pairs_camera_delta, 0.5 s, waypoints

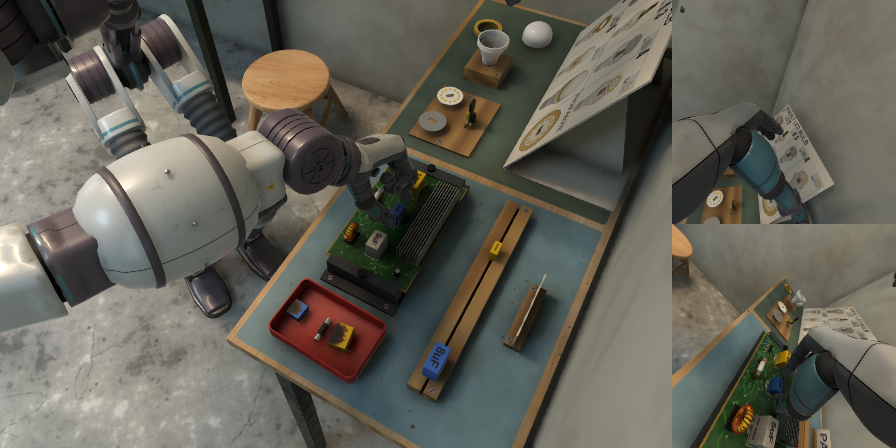R 94 -31 879, 40 66 64, 55 -73 40, 18, tips 21 32 152, 23 85 154, 9 55 82. L 249 -332 712, 68 68 27, -53 72 -45, 119, tips 21 13 152, 30 -130 154, 6 -130 154. Base. Camera 784, -6 -56 -82

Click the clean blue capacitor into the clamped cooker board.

R: position x=-38 y=-29 z=-86 grip=+25 thumb thumb_x=+1 thumb_y=-19 thumb_z=+1 index index_x=-1 index_y=+18 index_z=+0 middle middle_x=-1 middle_y=-1 middle_z=+10 | L: position x=+0 y=+0 z=+0 | base forward=+0 left=+0 turn_left=+0.0
